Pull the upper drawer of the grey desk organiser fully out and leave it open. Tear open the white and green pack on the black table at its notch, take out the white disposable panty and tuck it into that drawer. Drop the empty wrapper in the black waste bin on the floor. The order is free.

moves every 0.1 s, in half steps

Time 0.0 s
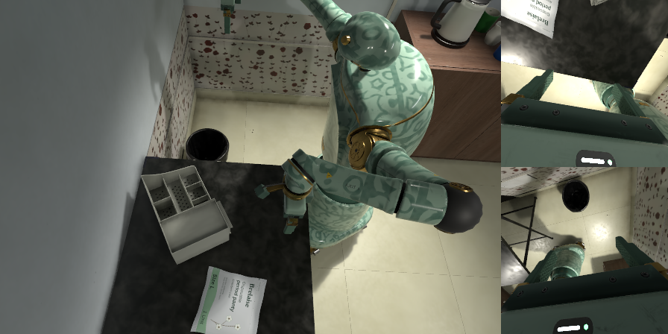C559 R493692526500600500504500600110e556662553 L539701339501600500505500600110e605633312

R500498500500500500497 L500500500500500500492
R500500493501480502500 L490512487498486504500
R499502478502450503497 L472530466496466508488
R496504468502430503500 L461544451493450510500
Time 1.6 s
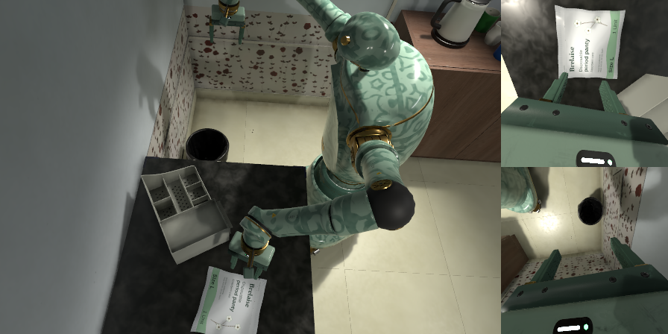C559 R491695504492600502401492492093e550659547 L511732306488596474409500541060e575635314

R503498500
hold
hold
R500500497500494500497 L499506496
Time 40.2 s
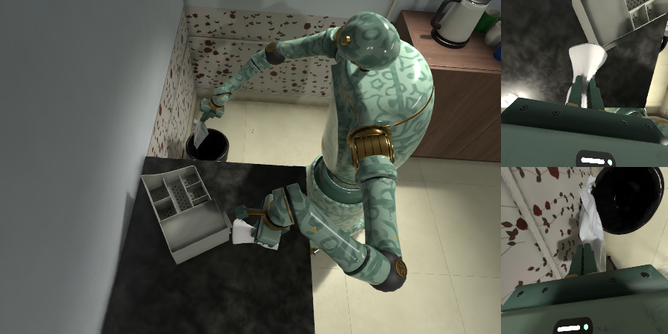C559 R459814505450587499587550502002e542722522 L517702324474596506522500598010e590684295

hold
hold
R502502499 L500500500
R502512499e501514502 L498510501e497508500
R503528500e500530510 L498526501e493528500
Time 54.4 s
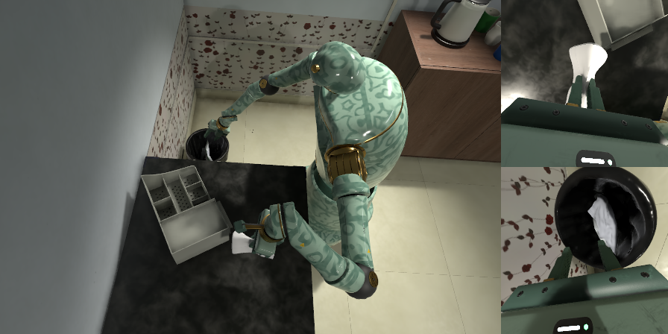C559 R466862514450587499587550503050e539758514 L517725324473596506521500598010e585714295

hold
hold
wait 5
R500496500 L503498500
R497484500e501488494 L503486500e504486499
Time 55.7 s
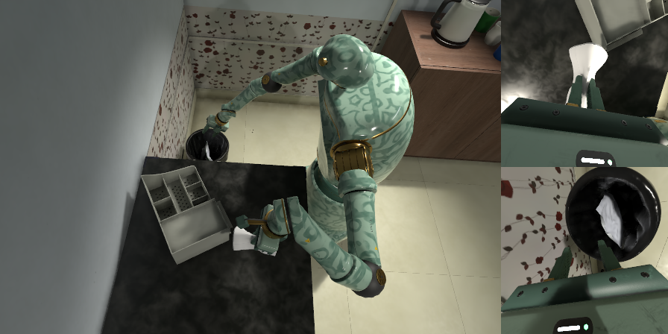C559 R463851514448585498585552503050e541750514 L518716324472596506522500598010e587704295

R484410502502502509500e505426524 L502448499e507438500
R487420500500502507500e517448510 L500456500e507444500
R488422501499500506500e517450502 L500458500e507444500
R487426500499500506500e512450489 L500460500e509442498
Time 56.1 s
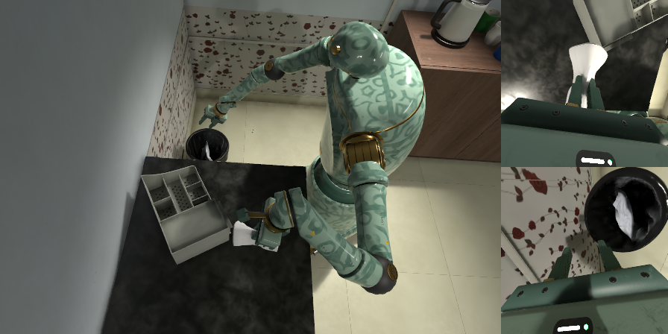C559 R460833514444583499583556502050e543736517 L517706324472596506522500598010e589691295

R490442500501500504500e516466461 L499470498500500500500e510448500
R496470498e513488453 L497486500
L497496500500498500500
hold
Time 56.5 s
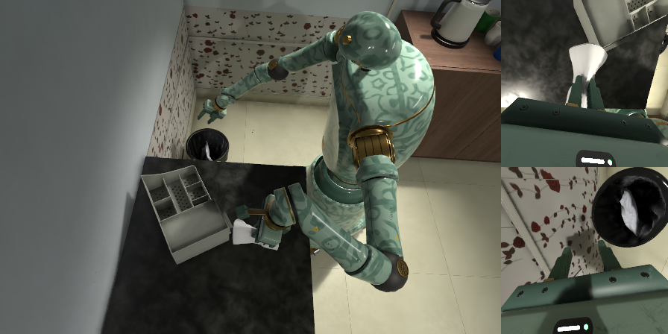C559 R459825514442582499582558502050e545732510 L517702324473596506521500598010e590684295

hold
L503496500500500500500
R500496500
R498488487498500497500
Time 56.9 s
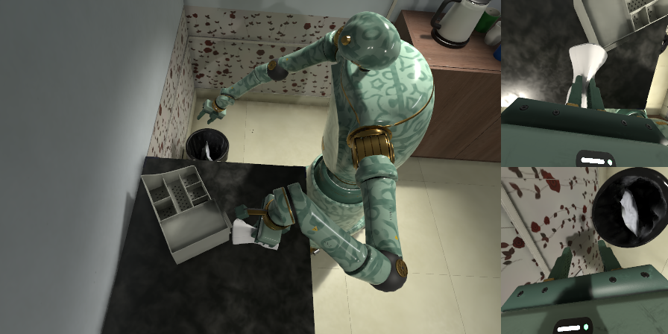C559 R459825514442582499582558503050e545732510 L517702324473596506521500598010e590684295

R503480480497502492500
R510474480498504487500
R513474480498506487500
R510472477498506487500
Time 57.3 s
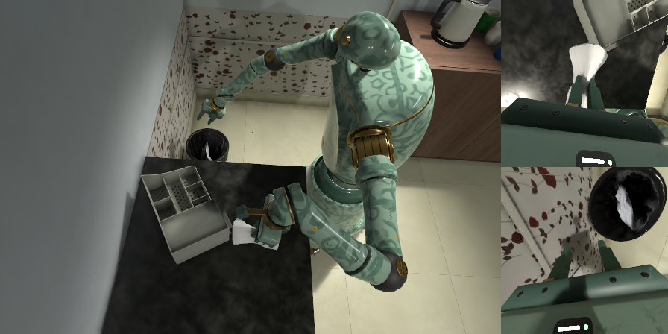C559 R460821510448585499585552500050e541723517 L517702324473596506521500598010e590684295

R511472474496504485500
R509472476496504485500
R513460463494508479500
R521432437492512466500
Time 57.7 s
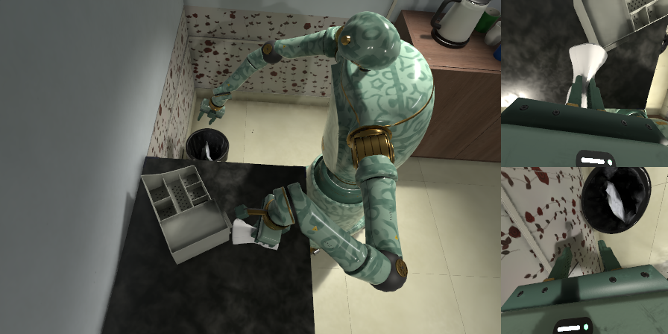C559 R462815504458591499591542495050e537716519 L517702324473596506521500598010e590684295

R527408415489514456500
R531398405489516451500
R534400402486516451500
R539402401480516453500
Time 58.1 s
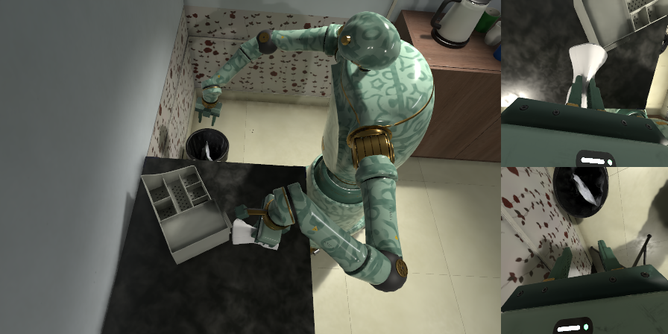C559 R468795486489599494598510481050e530702515 L517702324473596506521500598010e590684295

R545404399474518455500
R549408399469520458500e487462482
R554410398464520462500
R557412395459520465500
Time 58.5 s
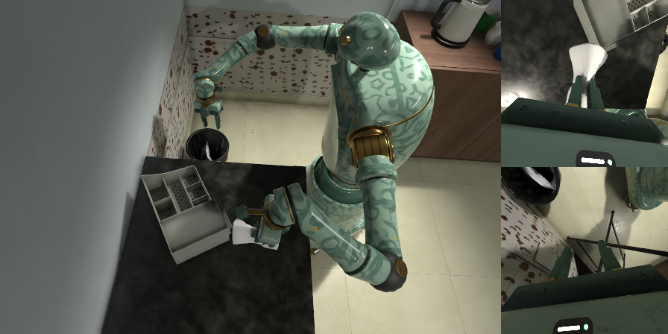C559 R478776465515595473593477470050e528694512 L517702324473596506521500598010e590684295

R560414396455524469500
R564418395450526473500
R566418394445528476500
R567418395443530477500
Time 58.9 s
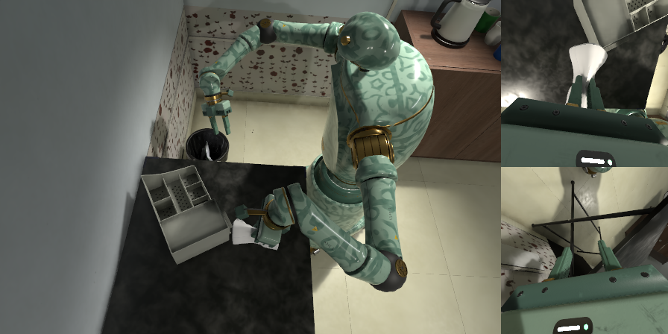C559 R491760444524576440580449467050e530694521 L517702324473596506521500598010e590684295

R565418397443530477500
R564418398443530477500
R562418399443532477500
R558422400446534478500
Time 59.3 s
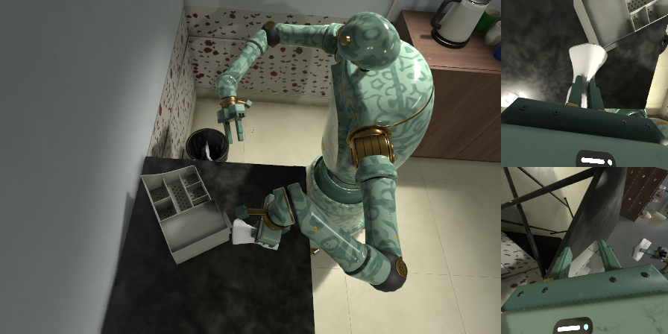C559 R504743422518544412564427476050e536705529 L517702324473596506521500598010e590684295

R549432401450534477500
R539444401455538476500
R529458401461542474496
R520472400468544474500
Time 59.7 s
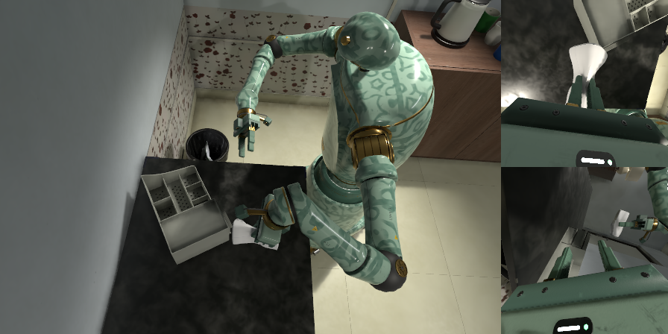C559 R513732401498513401546412487046e540717524 L517702324473596506521500598010e590684295

R511486397477544472496e484522418
R500500396483548470500e480516400
R491514397489550468496e490524383
R485526396492550466500e505534369
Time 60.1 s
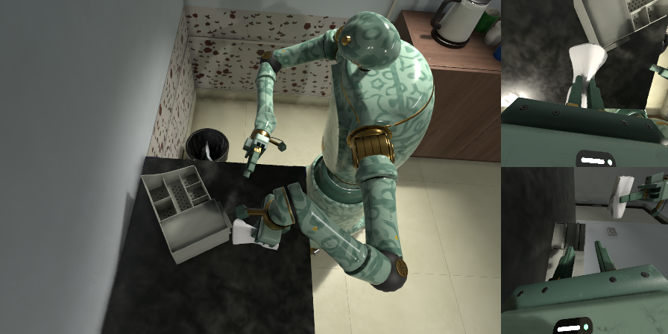C559 R513731380468503405522403489038e536722504 L517702324473596506521500598010e590684295

R484532398497550465496
R485532399498552464500
R490526420499542471500
R496516458500524483500
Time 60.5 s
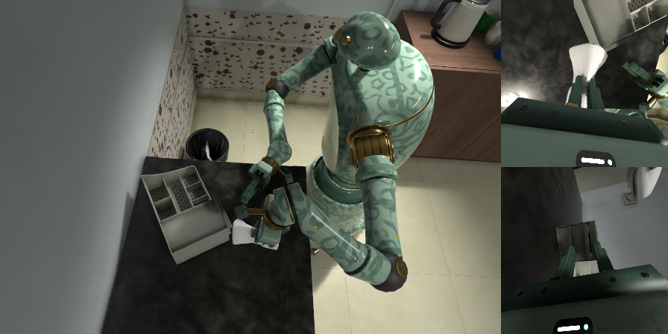C559 R510737359441511420495401489034e543730477 L517702324473596506521500598010e590684295

R497506490
R498502501502504499500 L500498503
hold
hold
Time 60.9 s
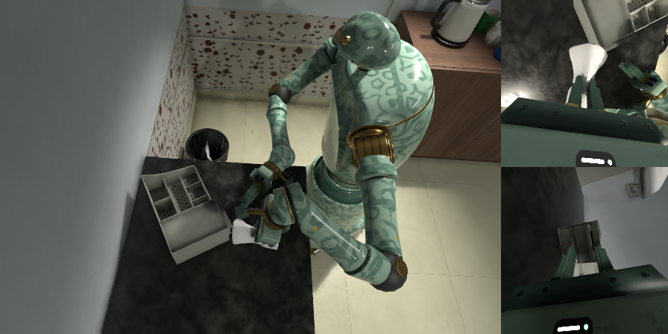C559 R510738358438513423492401489034e545731474 L517702324473596506521500598010e590684295

hold
hold
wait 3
R484498489500500500497
R468498477500498500496
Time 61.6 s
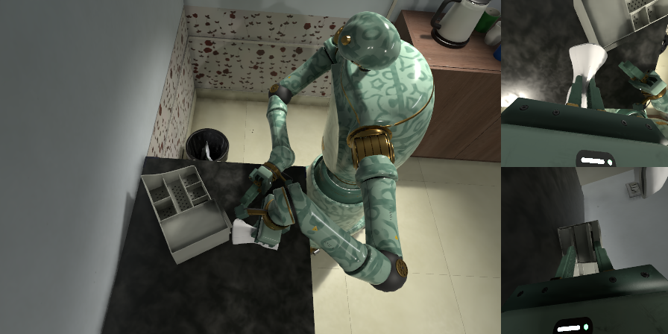C559 R508738357438513423492401489031e545730473 L517702324473596506521500598010e590684295

R460498470
R463496470500496500500
R468498477
R472498483
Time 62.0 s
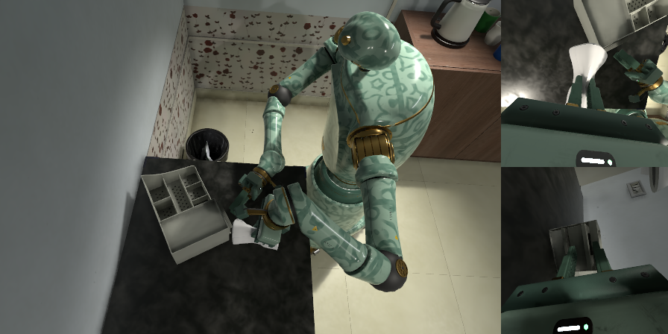C559 R500737351440513421492401489030e543725467 L517702324473596506521500598010e590684295

R478498487
R482498489
R490498493
hold
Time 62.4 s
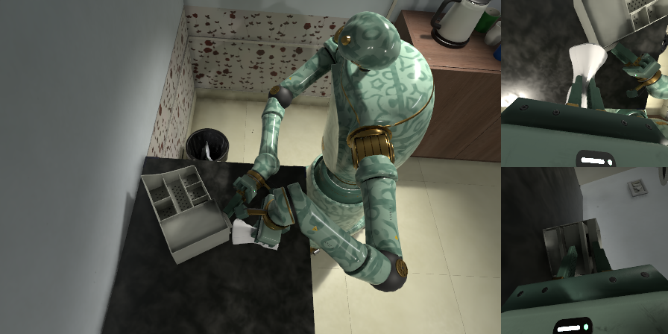C559 R496737349440513421492401489030e544723463 L517702324473596506521500598010e590684295

hold
R501498502500500500470
hold
R500500500
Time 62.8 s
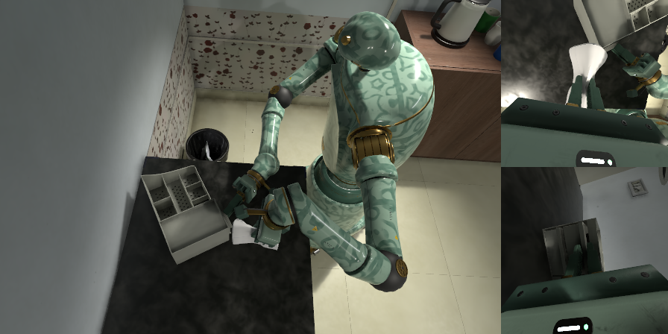C559 R496737349440514421492401489009e543723463 L517702324473596506521500598010e590684295

hold
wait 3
R501498502
hold
hold
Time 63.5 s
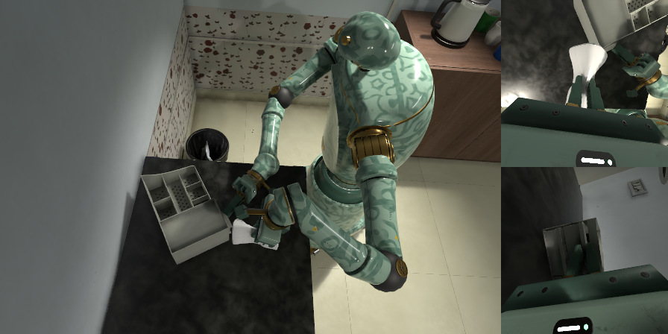C559 R496737349440513421492401490008e544724463 L517702324473596506521500598010e590684295

R529498516
R555498531e495522541
R569500539e499528546
R570500537e504528542
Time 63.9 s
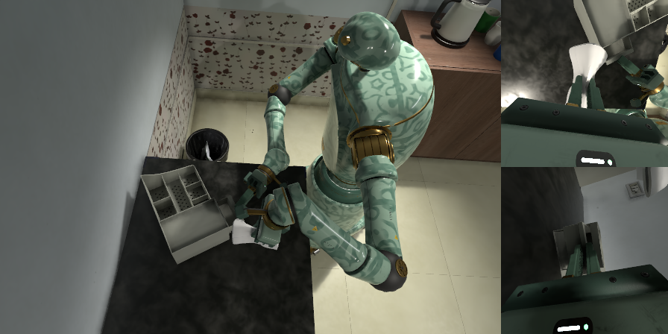C559 R507737355439513422492401490008e544728470 L517702324473596506522500598010e590684295

R572500536e511530539
R570500537e515530536
R570500537e515528534
R566500535
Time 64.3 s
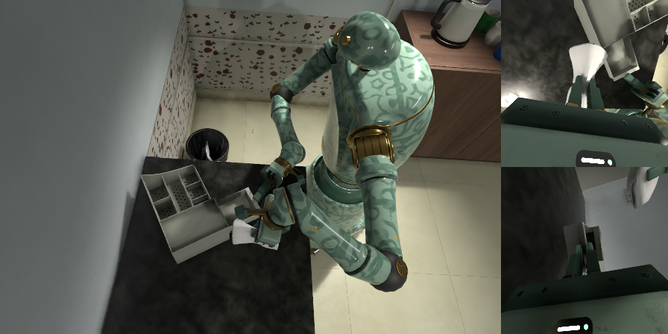C559 R521738363439513422492401490008e547734478 L517702324473596506521500598010e590684295

R553500528
R539500519
R522500509
hold
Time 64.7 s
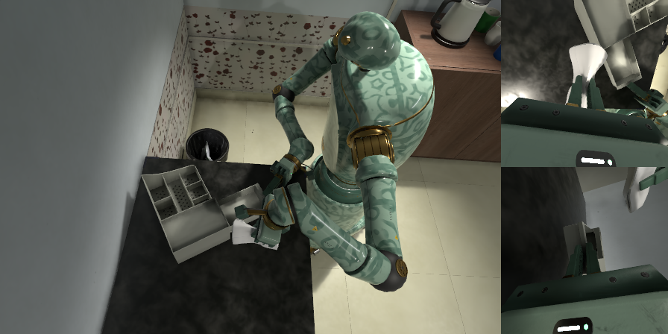C559 R528738366439513422492401490008e550738481 L517702324473596506521500598010e590684295

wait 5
R502498499
hold
hold
hold
R502500499501498502510
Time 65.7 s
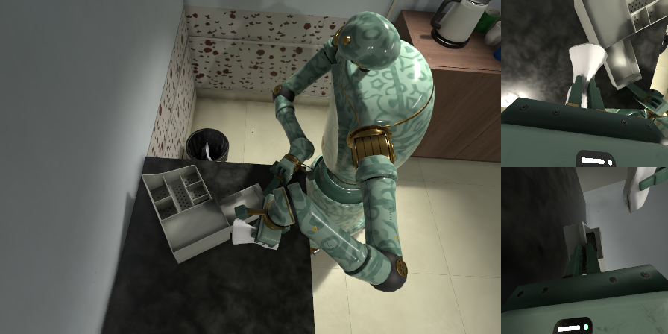C559 R528738366439513422492401490008e550738481 L517702324473596506521500598010e590684295

R502500499501498502507
hold
hold
R501500502502500499515
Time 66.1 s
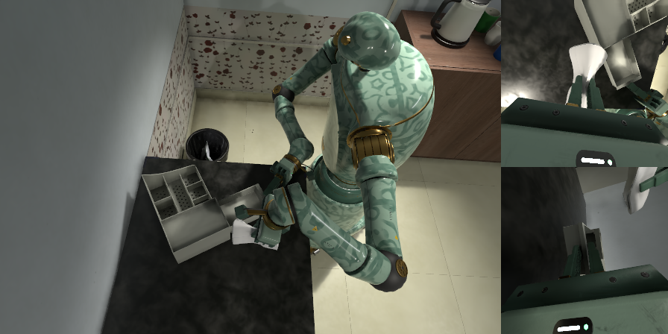C559 R528738366440513421492401489016e550738481 L517702324473596506521500598010e590684295

hold
hold
hold
R502498513
R507496537
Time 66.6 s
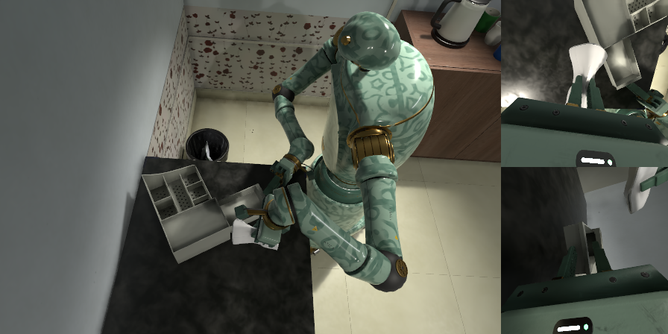C559 R528738367440514421492401489030e550738482 L517702324473596506521500598010e590684295

R500490557498498501500
R483484570498494501500e474482576
R464480576500492500500e461464589 L499506518500488500500
R458480578500490500500e462452596 L494522552500470500500
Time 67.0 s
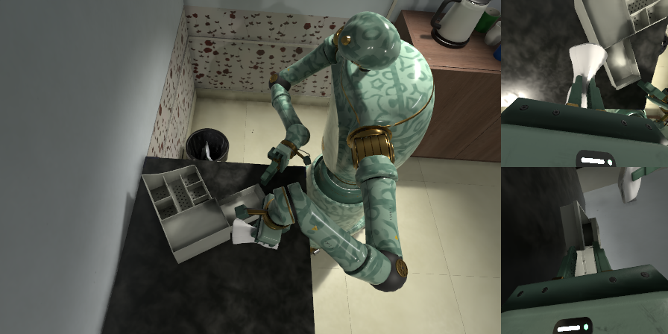C559 R526736378442513420492401489030e546735496 L517702324473596506521500598010e590684295

R457478579500488500500e468446598 L491532579500458500500
R455476581500488500500 L491534589500452500500
R454476579500488500500 L491534589500452500500
R454476579498488501500 L492536586501452502500e446402528
